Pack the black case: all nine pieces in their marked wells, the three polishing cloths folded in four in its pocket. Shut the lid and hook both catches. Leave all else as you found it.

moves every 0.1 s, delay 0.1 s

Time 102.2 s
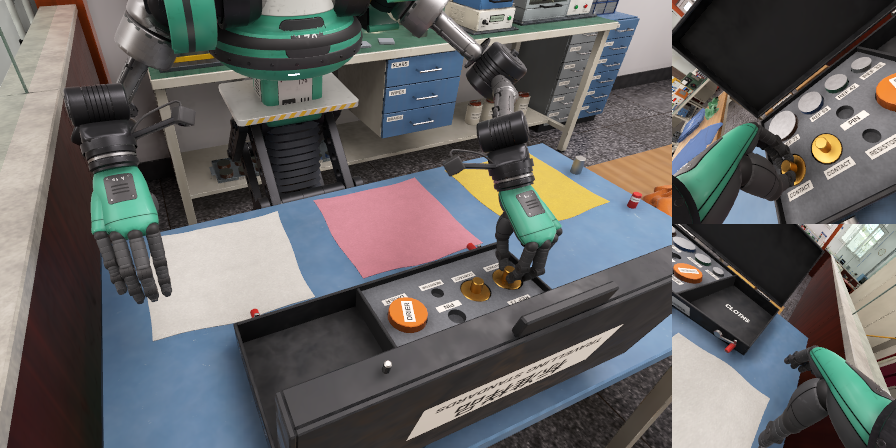C537 R437604365501600501540500409096t515488623i521606624m504606625r487607622l472604602e386595449 L572623380500600500460500591009t515467624i523442626m506444625r490457556l478459551e586576485

Lt500501500m500499500
Lt500501500i500498500m500498500
Lt500502500i500498500m500497500
Lt500502500i500497500m500497500
L500498500t500508500i500491500m500490500r500500503l500501503
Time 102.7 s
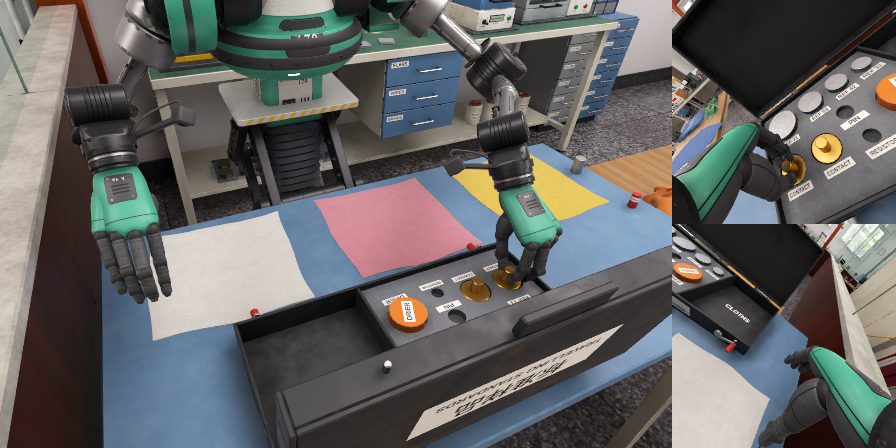C537 R437604365501600501540500409096t515488623i521606624m504606625r487607622l472604602e386595449 L572623380500600501460499591014t515470624i524439626m506442625r490457556l478459551e586576485

L500496500t500506500i500493500r500501504e502496500
L500493500t500503500i500495499r500502507l501502506e503495500
L500489501l500501504
L501485502m501499500r500500503l500500502
L504481504r500500502l500500502
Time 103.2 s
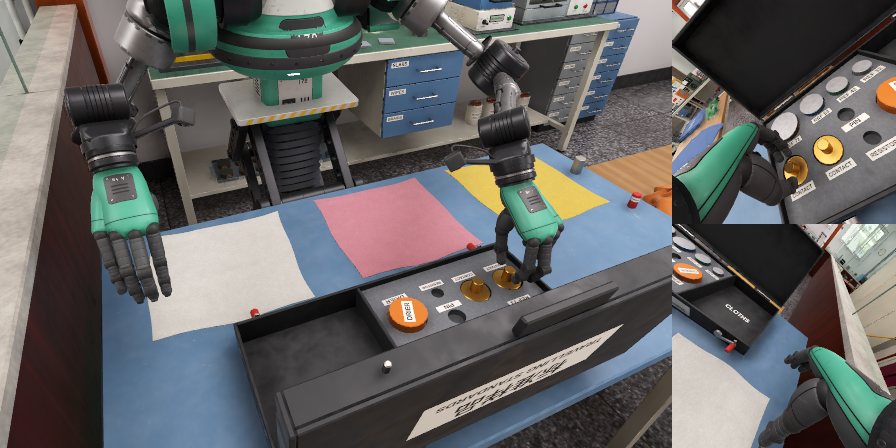C537 R437604365501600501540500409096t515488623i521606624m504606625r487607622l472604602e386595449 L572620380500600501460499591029t515475624i524432625m506432625r490459562l479461556e587575484

L509482510500499500500r500500502
L515485515500498500500r500501503
L521489519500496500500l500500502
L525493520500494500500
L528496521500491500500l501500501
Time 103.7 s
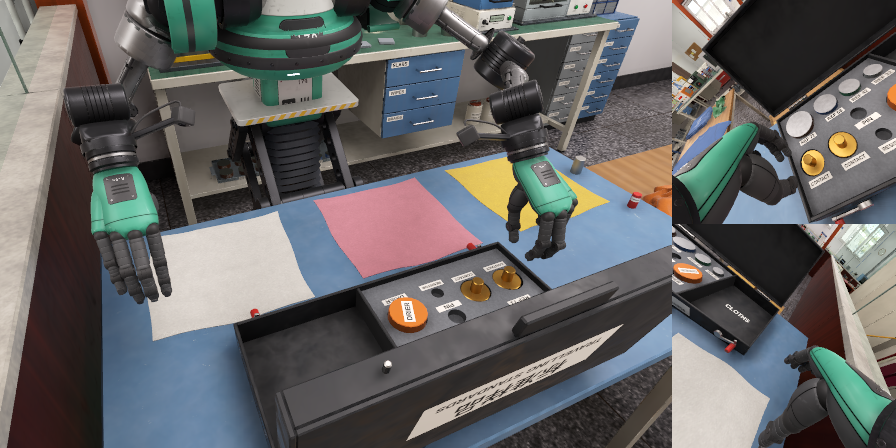C537 R437604365501600501540500409096t515488623i521606624m504606625r487607622l472604602e386595449 L579612387500600500456500590029t515475624i524432625m507431625r490460566l478461559e592570492

L528498521500490501500t500501500i500499500m500499500
L528498521500489501500
L528499521500488500500e508488519
L528499521500487500500
L528499521501487500500
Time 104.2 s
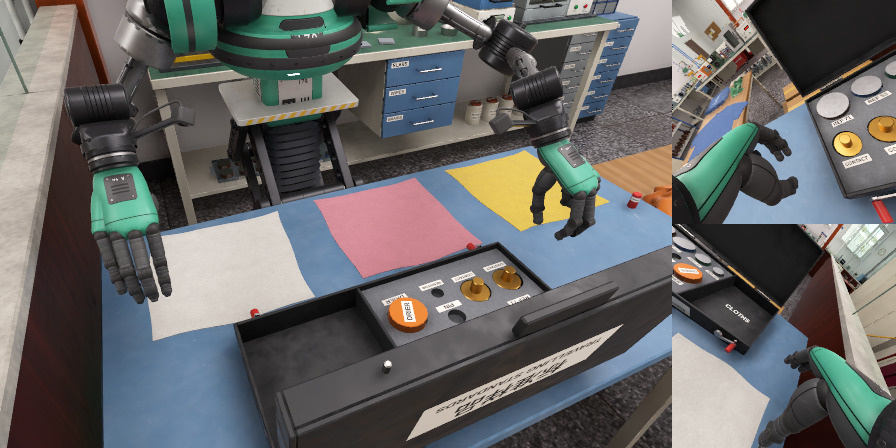C537 R437604365501600501540500409096t515488623i521606624m504606625r487607622l472604602e386595449 L592611397499600500441500581030t515476624i524431625m507431625r490460566l479461559e595567501

L528499521501486500500
L528499520500486500500t500501500i500499500m500499500
L528499520500485500500
L528500520500485500500
L529499520500485500500
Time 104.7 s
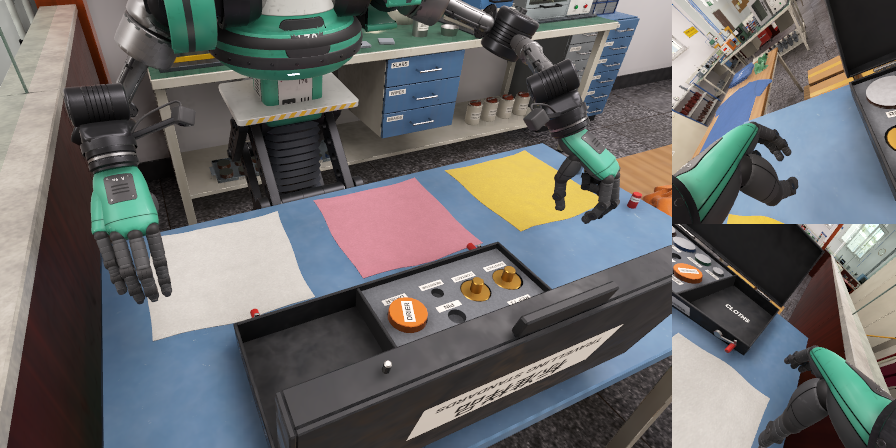C537 R437604365501600501540500409096t515488623i521606624m504606625r487607622l472604602e386595449 L608610408499600500421500561032t515476624i524430625m507430625r490460566l479461559e598562510

L529500521501485500500t500501500i500499500m500499500
L528500520501485500500
L528500520500485500500
L529500520500486500500
L528500520500486500500t500501500
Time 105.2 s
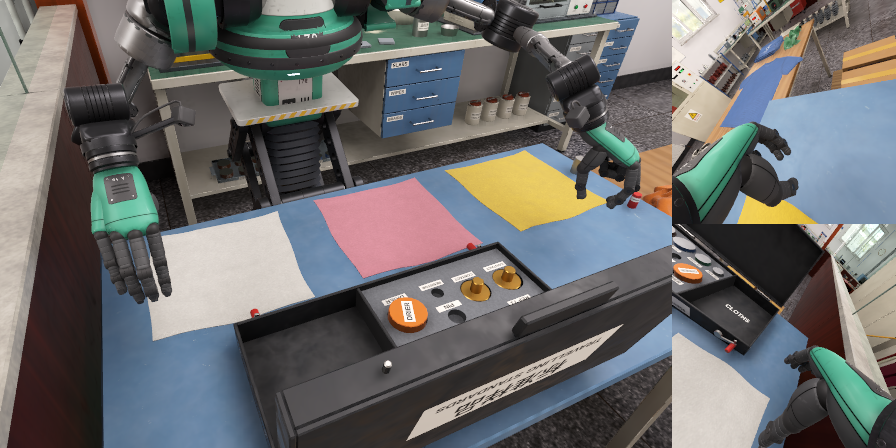C537 R437604365501600501540500409096t515488623i521606624m504606625r487607622l472604602e386595449 L622610418499600500409499540034t515477624i524429625m507429625r490460566l479461559e598559514

L528500520500487499500
L528501520500487499500i500499500m500499500
L529501520501488500500
L529501520501489500500t500501500
L528501520500491500500
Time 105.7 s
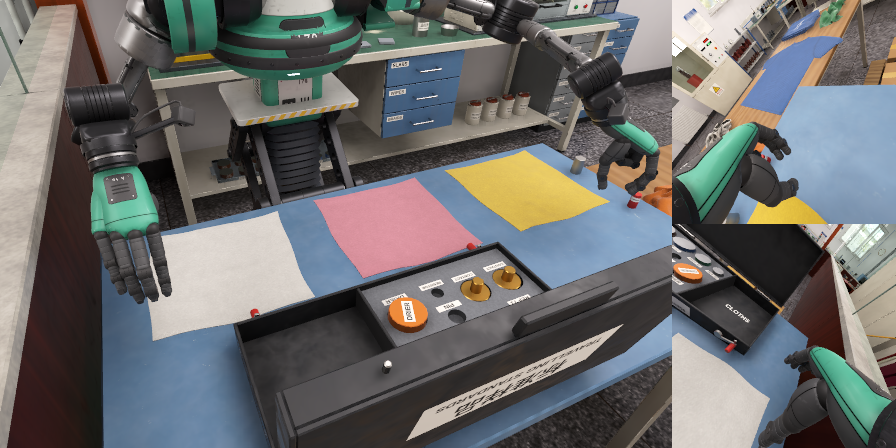C537 R437604365501600501540500409096t515488623i521606624m504606625r487607622l472604602e386595449 L637610428500600500402500518035t515478624i524428625m507428625r490460566l479461559e599556517

L528501520500492500500e501491507
L529501521500494500500e501491507
L528502520500496500500t500501500i500499500m500499500e501491506
L526503519
L524503516
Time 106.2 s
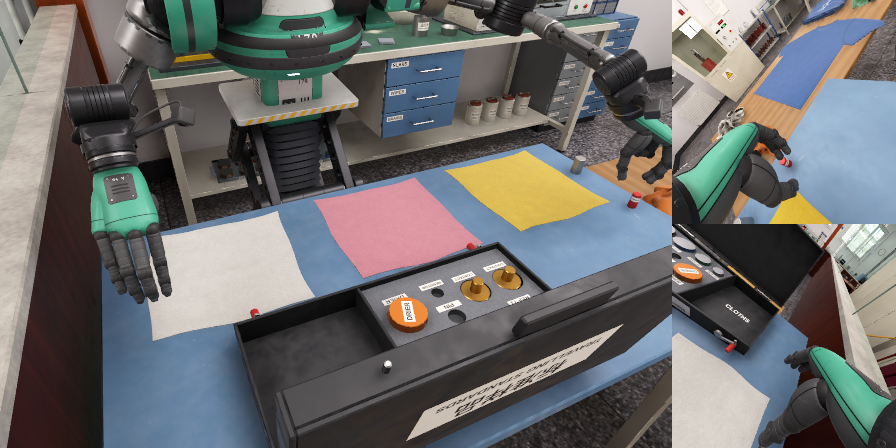C537 R437604365501600501540500409096t515488623i521606624m504606625r487607622l472604602e386595449 L653611439499600500400499505037t515479624i524427625m507427625r490460566l479461559e599551521

L521504515
L517504512
L513504509
L511504507
L507504505
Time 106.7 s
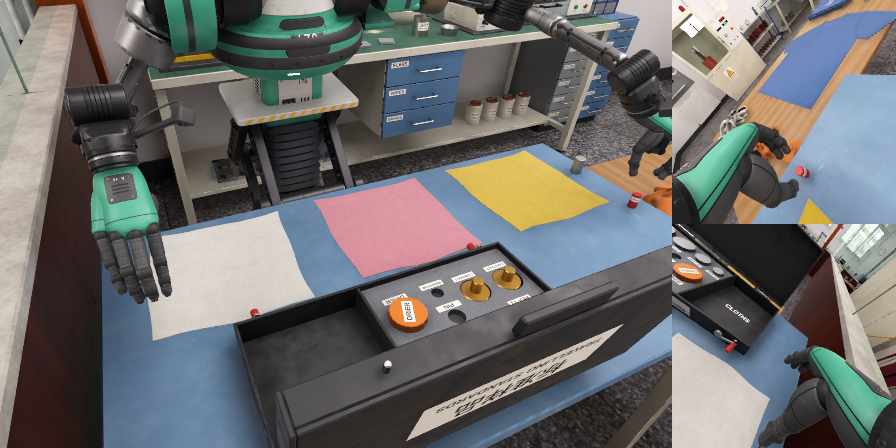C537 R437604365501600501540500409096t515488623i521606624m504606625r487607622l472604602e386595449 L662613445499600500400499505038t515479624i524427625m507427625r490460566l479461559e599550522

L503503502
hold
hold
hold
L500504501
L499509501t500499500i500502500m500502500
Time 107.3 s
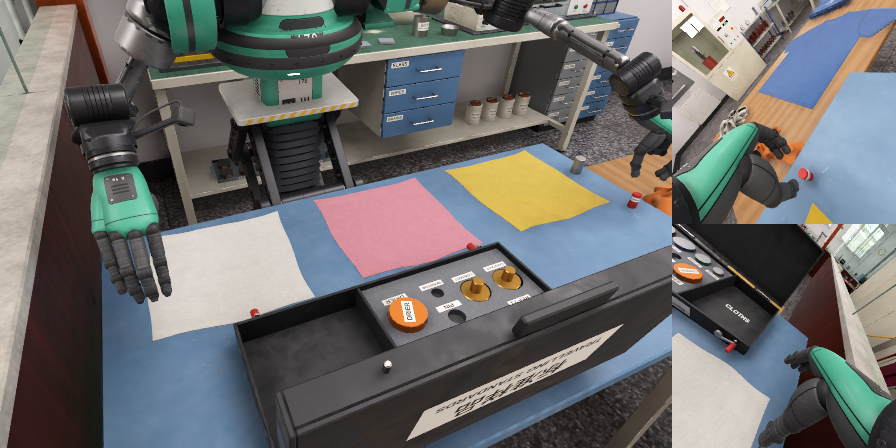C537 R437604365501600501540500409096t515488623i521606624m504606625r487607622l472604602e386595449 L664615447500600500400500505038t515479624i524427625m507427625r490460566l479461559e599550522

L499513500t501495499m499502499r500500499
L499515500t501498500m500502500r499500500
L499516500t501497500r500500499
L499517500500500499500t500494499i500502499m500503499r500500498l500500498
L500517500t500499500i500501500m500501500r501500500l500501500
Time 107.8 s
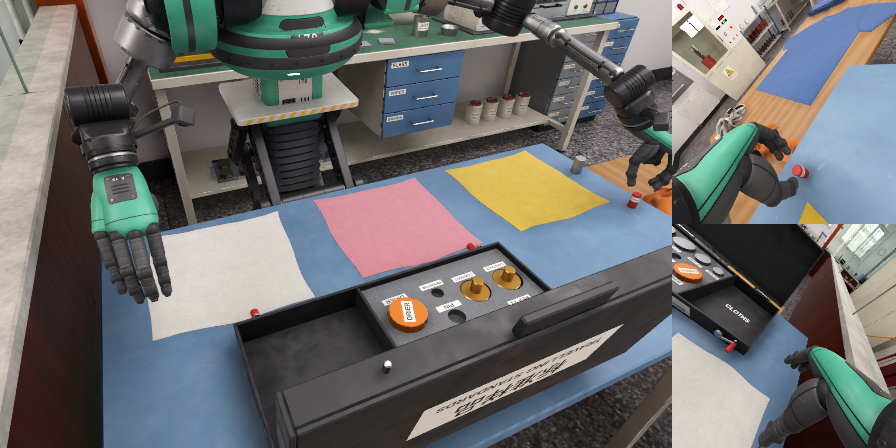C537 R437604365501600501540500409096t515488623i521606624m504606625r487607622l472604602e386595449 L663621447499600500400499505033t515476624i524429625m507429625r490460566l479461559e599553521

L500516500t500496499i500503500m500503499r500500499l500500499
L500513500t500502501i500498501m500499501r500500501l500500501
L499510500t500503501i500500501l500500501
L499506500
L500502500i500501500
